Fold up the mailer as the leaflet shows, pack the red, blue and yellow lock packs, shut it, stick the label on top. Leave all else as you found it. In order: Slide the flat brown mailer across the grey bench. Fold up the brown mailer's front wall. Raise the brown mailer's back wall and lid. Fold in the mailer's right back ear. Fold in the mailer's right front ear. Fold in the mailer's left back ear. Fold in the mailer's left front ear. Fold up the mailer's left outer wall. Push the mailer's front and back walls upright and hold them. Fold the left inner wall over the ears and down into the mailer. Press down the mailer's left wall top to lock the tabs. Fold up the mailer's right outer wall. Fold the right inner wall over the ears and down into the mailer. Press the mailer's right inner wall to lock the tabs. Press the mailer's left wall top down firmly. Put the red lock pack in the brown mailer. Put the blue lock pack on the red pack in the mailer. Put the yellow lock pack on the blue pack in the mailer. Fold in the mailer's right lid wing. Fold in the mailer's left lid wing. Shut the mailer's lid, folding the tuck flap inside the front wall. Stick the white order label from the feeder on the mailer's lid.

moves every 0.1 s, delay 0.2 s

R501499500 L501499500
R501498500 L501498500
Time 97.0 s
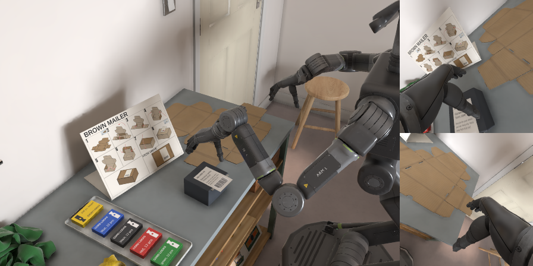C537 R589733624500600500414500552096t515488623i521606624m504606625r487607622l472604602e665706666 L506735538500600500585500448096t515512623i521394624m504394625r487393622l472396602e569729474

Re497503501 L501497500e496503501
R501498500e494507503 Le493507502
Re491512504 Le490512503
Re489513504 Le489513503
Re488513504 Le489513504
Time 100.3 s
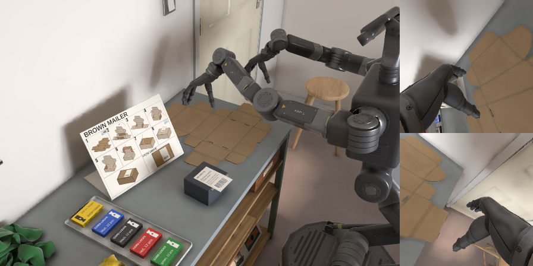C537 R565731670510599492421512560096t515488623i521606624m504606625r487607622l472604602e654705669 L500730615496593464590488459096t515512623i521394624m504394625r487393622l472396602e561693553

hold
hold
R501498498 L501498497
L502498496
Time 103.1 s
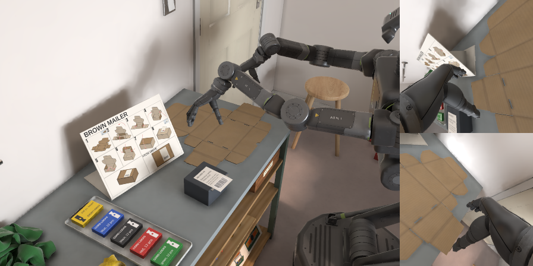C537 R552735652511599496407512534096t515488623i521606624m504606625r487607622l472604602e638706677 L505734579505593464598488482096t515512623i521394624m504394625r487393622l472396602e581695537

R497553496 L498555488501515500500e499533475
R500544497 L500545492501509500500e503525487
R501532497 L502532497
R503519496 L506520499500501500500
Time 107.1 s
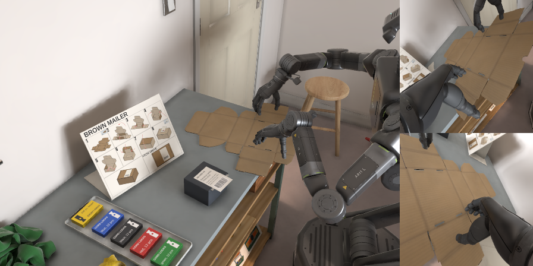C537 R574751632507600501408507463070t515505625i521590626m504590625r488592622l473593608e657713685 L573747561498600505558506419096t515512623i521395624m504394625r487393622l472396602e601733469

R491500476498480502500 L534505498506517504500
R491501476498480502500 L534509497507516504500
R491501476499480502500 L534514498508516503500
R491501477499480503500 L534519497509516502500
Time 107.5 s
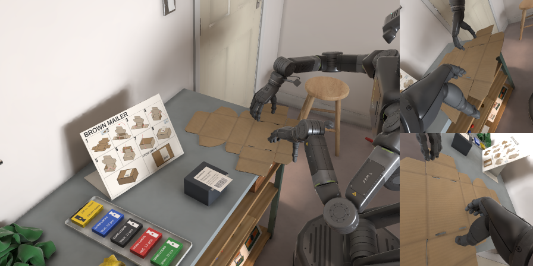C537 R570752622504600501423503436072t515503625i521591626m504590625r488592622l473593608e650716681 L588749561494599516536517408096t515512623i521395624m504394625r487393622l472396602e609733460

R491501477499480503500 L533522497509515502500
R491501477499480502500 L534525497509515502500
R491506479499482502500 L535528498509514502500
R493517484499486501500 L535532498508512501500
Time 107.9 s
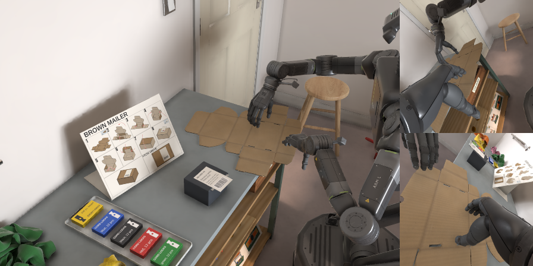C537 R566752614501600500440501420072t515503625i521591626m504590625r488592622l473593608e642717676 L599757560495596527518527406096t515512623i521395624m504394625r487393622l472396602e620733450

R496524490499491501500 L536536498507510501500
R499523495 L535537498507508501500
R501515499 L528530498505505500500
L516516499
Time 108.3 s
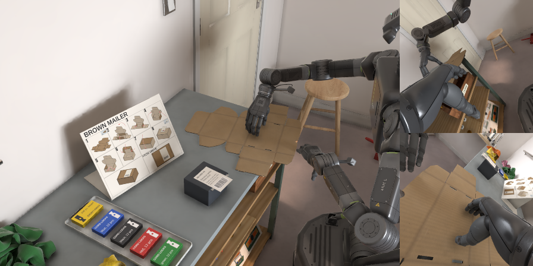C537 R564760609500600499452499412072t515503625i521591626m504590625r488592622l473593608e639721671 L612770560498593537504537407096t515512623i521395624m504394625r487393622l472396602e629732444

hold
L500500501500500500500
hold
Rt500502500m500501501
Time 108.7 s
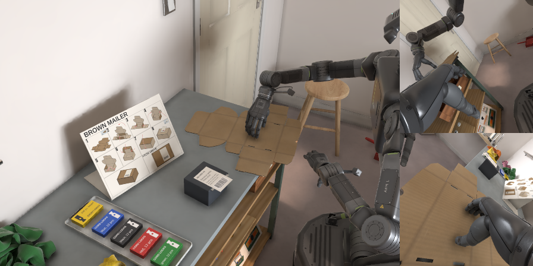C537 R564760609499600500452499412073t515502624i521591626m504590625r488592622l473593608e639721671 L617774560499592539502539408096t515512623i521395624m504394625r487393622l472396602e631732443

hold
hold
L498499501
Rt501502500m501502501 L497499502
hold
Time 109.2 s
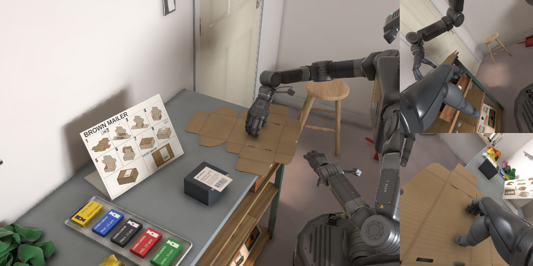C537 R564760609499600499452499412073t515502624i521591626m504590625r488592622l473593608e639721671 L617775560499592539502539408096t515512623i521395624m504394625r487393622l472396602e631732443

hold
Rt500503501
hold
Li500501500
Rm500502500 Lt511493502i500495498m500498500
Lt542468499i501486494m500490498r499495498l499499499
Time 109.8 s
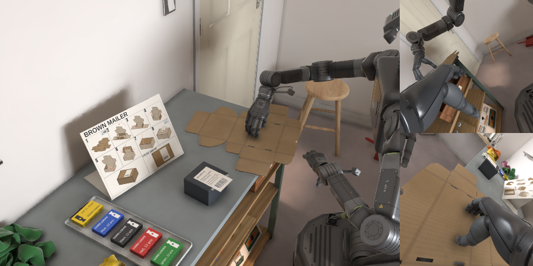C537 R564760609499600499452499412073t515503625i521591626m504591625r488592622l473593608e639721671 L616774560499592539502539408096t515512623i521395624m504394625r487393622l472396602e631732444

Lt559437483i504472483m500476494r498486495l496494496
Lt544416463i505469476m500462483r497472485l492487490
Lt500415453i504477479m500467481r496471481l491485487
Lt480444466i502488487m500481485l492488488
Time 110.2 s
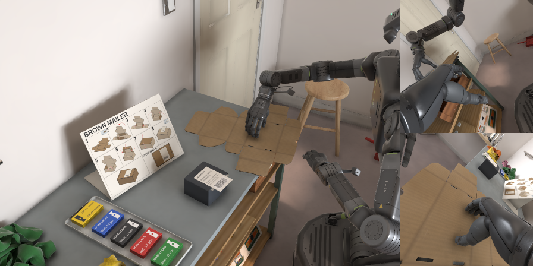C537 R564760609499600500452499412073t515503625i521591626m504591625r488592622l473593608e639721671 L616774560499592539502539408079t569468616i524374614m504375622r486383618l470394601e631732444

Rt501503500 Lt482475484m500492492r498490491
Lt491492494r499495495
L500500500t496496498l499496496
L498510502
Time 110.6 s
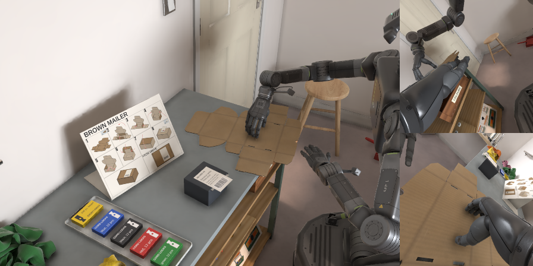C537 R564760609499600500452499412073t515503625i521591626m504591625r488592622l473593608e639721671 L616774560499592539502539408030t560399575i526360601m504348603r482357599l461382591e631732444

L495522504t498499501
L489524510500501500500t497499501l499498497
L482516514t497499501l499498497
Rm500501501 L482502514t499500500
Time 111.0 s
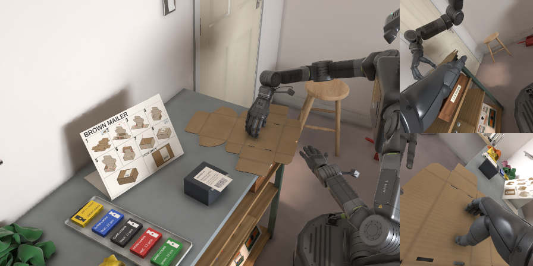C537 R564760609499600500452499412073t515503624i521591626m504591625r488592622l473593608e639721671 L614781562499592539502539408028t556396574i526360601m504347602r482355598l461379588e630734446

L486489510t498500500
L492479506t502501500
L494474503t502501500l499498498
R501507501500500499500 L493473503l499498497
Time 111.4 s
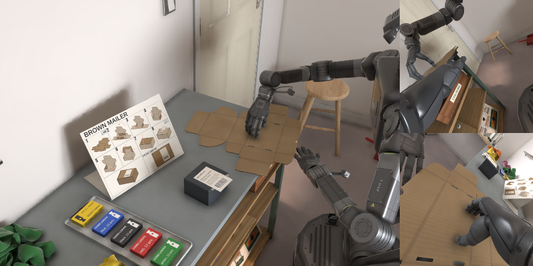C537 R564760609499600499452499412073t515503624i521591626m504591625r488592622l473593608e639721671 L609779566499592539501539408027t554396574i526360601m504347602r482355598l461380589e626737450

L490474504l499497496
R502507501 L486475505
L484478506
L481480507l499497496
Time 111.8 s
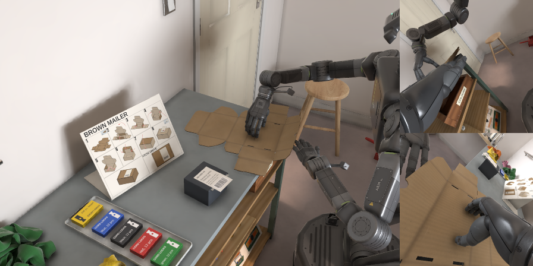C537 R564760609499600500452499412073t515503624i521591626m504591625r488592622l473593608e639721671 L606771567500592539502539408028t556396574i526360601m504347602r482355598l461379588e622735451

L479484508l498497495
L476487509
L475491509l497495494
L474496509l496495494
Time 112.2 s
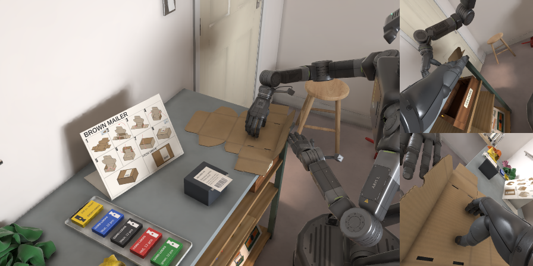C537 R564759609499600500452499412073t515503624i521591626m504591625r488592622l473593608e639721671 L599764569500592539502539408028t556396574i526360601m504347602r482355598l462379587e616734454

R502507500 L474501509
Rm501500500 L475507508l496499497
Rt500502500 L477510507l496499497
Rm501500500 L479514507l496500500
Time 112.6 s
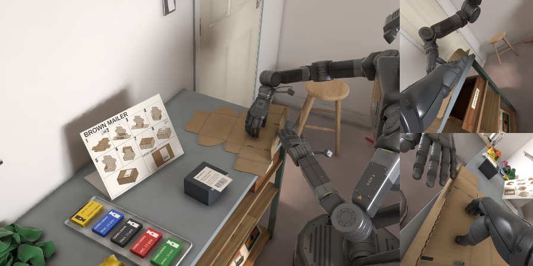C537 R564760609499600499452499412073t515503624i521591626m504591625r488592622l473593608e639721671 L590763573499592539501539408028t556396574i526360601m504347602r482355598l461375582e611735459

Rm501499501 L482516506l496501501
L494506501l496502503
L509491496
L522484492l497503504
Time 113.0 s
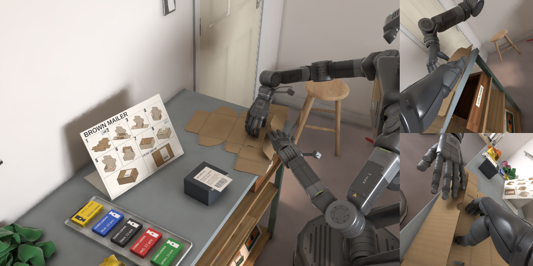C537 R564760609499600500452499412073t515503624i521591626m504591625r488592622l473593608e639721671 L583768575499592540501540408028t556396574i526360601m504347602r482355597l460374580e610736462

R502505501t500502501 L529485490
R502489505 L532492489l499502502
R501470512500501499500e499483509 L532498489
R499462528499503501500 L528492489l500502502
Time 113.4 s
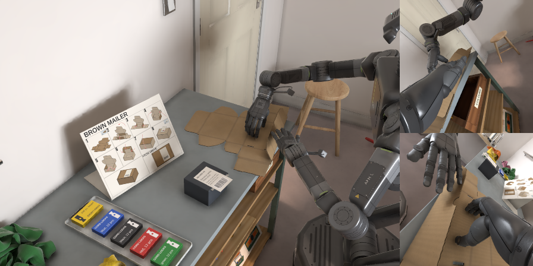C537 R564760609499600499452499412073t515503625i521591626m504591625r488592622l473593608e639721671 L591763572499592539501539408028t556396574i526360601m504347602r482355598l458376583e613734457

R500472544497504502500t500499500 L522480490l501501501
R501490555496505503500t500498499m499500499 L514463493499498500500l502500500
R500500559495506504500 L509451497499496499500
R500505560495506504500 L500452507498491499500
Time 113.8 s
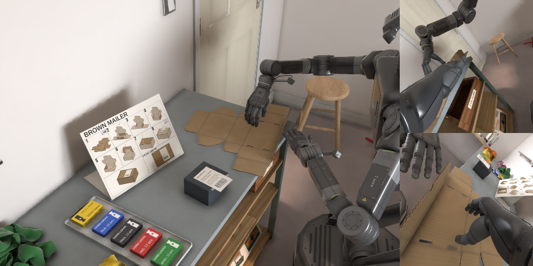C537 R564749624497600496448495415072t515504625i521591626m504590626r488592622l473593608e645715678 L601756568499592539502539408028t556396574i526360601m504347602r482355598l459378586e616732452

R501506559495506504500 L493462518497485498500
R501507559495506503500 L488472527496481498500
R500507559495506504500 L486477530496479498500i500497496
R500506560495506504500 L486479530496479499500
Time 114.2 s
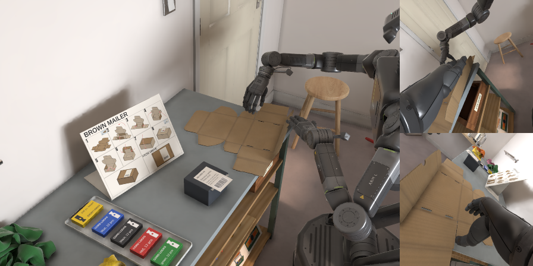C537 R563751647491599490442487420073t515503624i521591626m504591625r488592622l473593608e655715683 L599741573494593535519535408028t556396574i526360601m504347602r482355598l460378585e609735462

R501506558495506504500e509498505 L486479530496479499500
R501506559495506503500e504497503 L485479530496479499500
R501506557495506503500e498498500 L485479530495479498500i501497496
R501503540497504503500 L486479529495480499500
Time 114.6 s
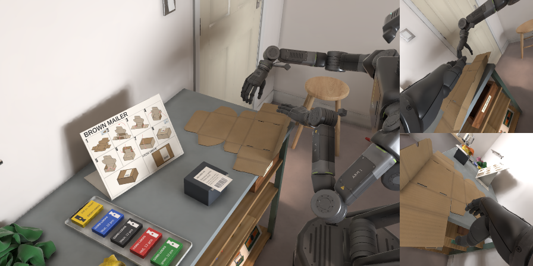C537 R563754667486598484437479425073t515503624i521591626m504591625r488592622l473593608e658715685 L593734583488595528542531415028t556396574i526360601m504347602r482355598l460378585e598740488

R501500518 L487479529496480499500e480480560
L491486519497486500500e486482539
L496492508499493500500e492488518
hold
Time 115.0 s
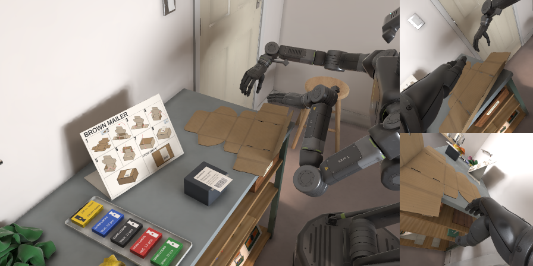C537 R563755681482596481435474429073t515503624i521591626m504591625r488592622l473593608e658715685 L587726596484597518565524428028t556396574i527360601m504347602r482355598l460378585e591734510

hold
hold
hold
hold
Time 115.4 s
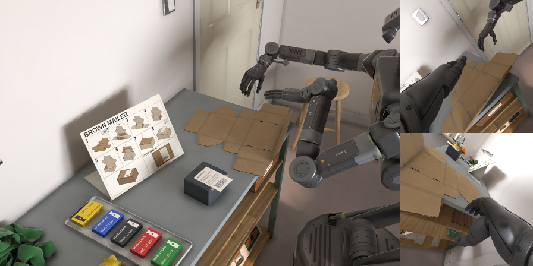C537 R563755681482597481435474429073t515503624i521591626m504591625r488592622l473593608e658715685 L587726596484597518566524429028t556396574i527360601m504347602r482355598l460378585e590733510

L501500498
hold
L502499498
hold
hold
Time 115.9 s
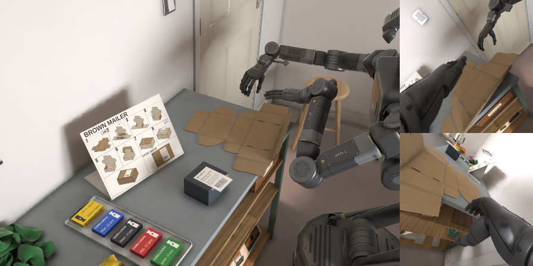C537 R563755681482597481435474429073t515503624i521591626m504591625r488592622l473593608e658715685 L587726596484597518566524429028t556396574i527360601m504347602r482355598l460378585e591733510

hold
Lt501500501i500498497
Lt515513508i499504504m500504504r500501501l501500500
Lt522541526i497516514m500517514r502509508l502502503
Lt506570541i496525518m500530518r503520516l505507509
Lt466588542i496525515m500536516r504525517l509515515
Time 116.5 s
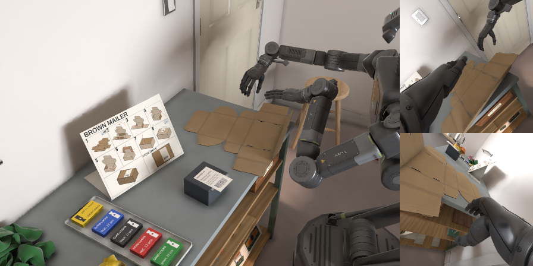C537 R563755681482597481435474429073t515503624i521591626m504591625r488592622l473593608e658715685 L587726596484597518566524429032t565403579i526364605m504349605r482356599l460378585e591733510

Lt446575524i497519509m500524509r503522513l509514513
Lt455546507m500516504r502515507l506508507
Lt474522498r501512505l503505503
Lt488509498
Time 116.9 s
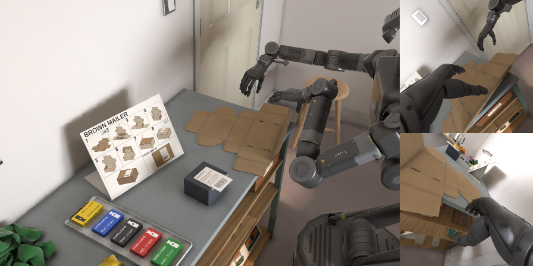C537 R563755681482597481435474429073t515503624i521591626m504591625r488592622l473593608e658715685 L587726596484597518566524429096t528503625i521394623m504389625r487386619l471393601e591733510

Lt493504498l501502502
Lt497502499m500501500l501500501
Rt508505501i500505499m500502500
Rt537526498i502521494m500513501r500506500l499501500
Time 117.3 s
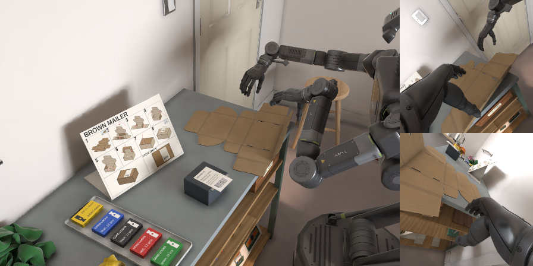C537 R563755681482597481435474429073t515503624i521591626m504591625r488592622l473593608e658715685 L587726596484597518566524429096t516513623i521394624m504393625r487393622l471395602e591733510

Rt554551483i504535486m500533497r498520497l496508497
Rt545571464i505539480m501552483r496540486l492517491
Rt507575454i503527482m501541482r496542479l491522485
Rt484554465i502514488m501526482r497529481l492520483
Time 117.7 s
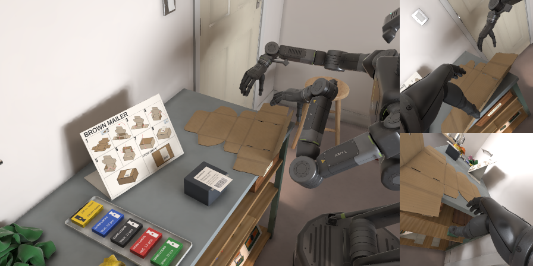C537 R563755681482597481435474429064t563538616i524619616m504616625r486606620l470598606e658715685 L587726596484597518566524429096t515512623i521394624m504394625r487393622l472397603e591733510

Rt481528481m500511490
Rt491508496i501505494m500506494r499505495
Rt496501501
Rt498500501l499503496
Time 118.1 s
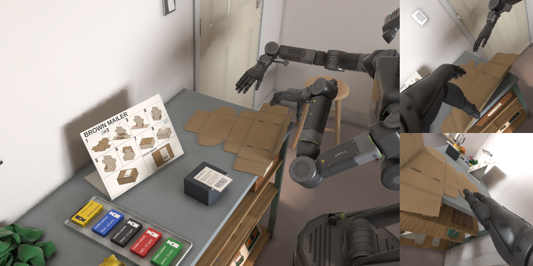C537 R563755681482597481435474429028t558603574i526640601m505652604r483643599l461619591e658715685 L587726596484597518566524429096t515512623i521394624m504394625r487393622l472397603e591733510

Ri500501499
hold
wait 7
R496513500502500498500 L508509501500494504500t500492502i500510502m500505501r500504500l500504502e500500504
R491527501504500496500 L516518503501488509500t500486502i500516502m500511501r500510500l500508504e504505510
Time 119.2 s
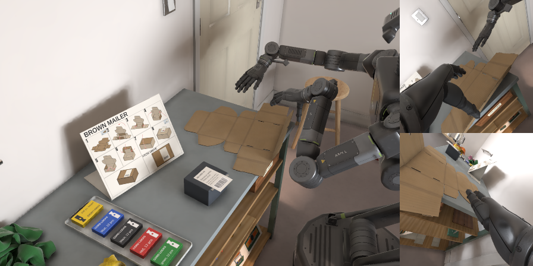C537 R563755681482597481435474429030t555604575i527643597m505653602r482644598l461619590e658715685 L587726596484597518566524429096t515512623i521394624m504394625r487393622l472397603e591733510

R488537499504499496500 L521524506502485511500t500486501i500516501m500512500r500511500l500510505e510510516
R489534498503499497500 L519525506502485511500i500512500m500511499r500511500l500511503e513513518
R493521497 L512530506502488509500i500511500m500511500r500511500l500512502
R497508498 L504535505501492507500i500512500m500512500r500511500l500511501
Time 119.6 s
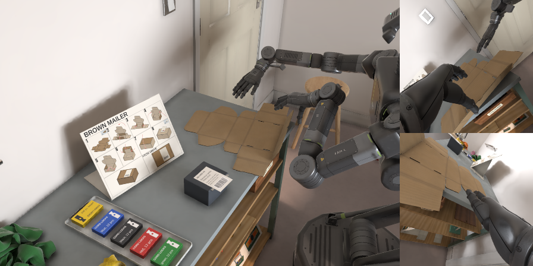C537 R559768681487598485434480427030t555604575i527643597m505653602r482644598l461619590e650717680 L593734598469594516574534442073t515498626i521413625m504407625r487405622l472409609e594736515

L496531504501496504500t499498498i500512500m500512500r500511500l500512500
L494523503t500492500i500512500m500512500r500512500l500511500
R501498499 L493517502t500488500i500505500m500512500r500512500l500509500
L494514501t500489500i500505500m500511500r500512500
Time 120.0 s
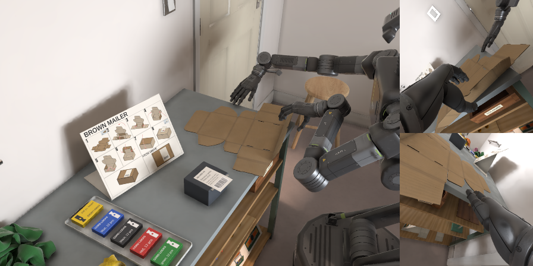C537 R558770681488598486434481427030t555604575i527643597m505653602r482645598l461619590e648718679 L592746600461591514576540448053t515493624i521428626m504422625r487420622l472426609e598741513

L496510500t500489500m500505500r500506500
Lt500489500m500503500r500504500
Lt500495499i500504499m500502499
Lt501486497i500508498m500506499
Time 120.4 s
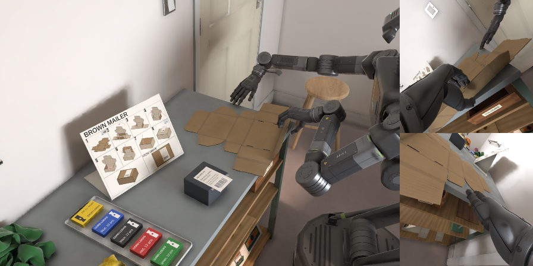C537 R558770681488598486434481427030t555604575i527643597m505653602r482645598l461619590e648718679 L591750600462591514576540448032t515479625i521433626m504431625r487431622l472430610e598742511

Lt500497500i500499500m500501500
Lt500493499i500501500m500501500
Lt499503501i500495501m500497500
R500498498
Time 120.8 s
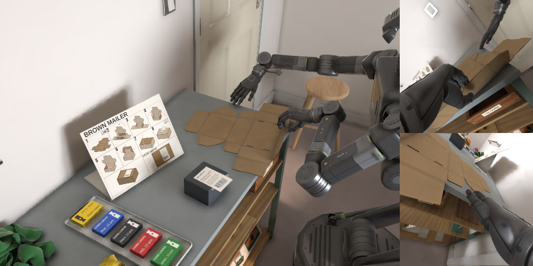C537 R558770681488598486434481427030t555604575i527643597m505653602r482644598l461619590e648718679 L591750600462591514576540448021t516471623i521436625m504435625r487432622l472430610e598742511

hold
hold
hold
Lt500498500i500503500m500502500r500504500l500503500
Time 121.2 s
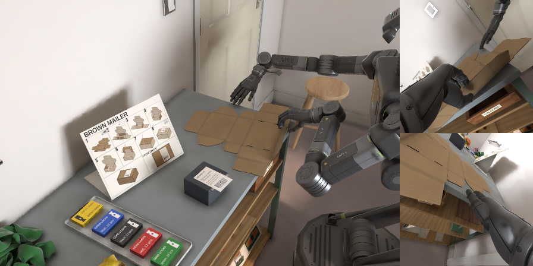C537 R558770681488598486434481427030t555604575i527643597m505653602r482645598l461619590e648718679 L591750600462591514576540448025t515473624i521433625m504432625r487432622l472430610e598742511

Lt500496500i500505500m500504500r500506500l500505500
Lr500506500l500506500
Lt500496500i500505500m500504500r500506500l500506500
Lt500497500i500505500m500504500r500506500l500506500
Lt500497500i500505500m500504500r500506500l500506500
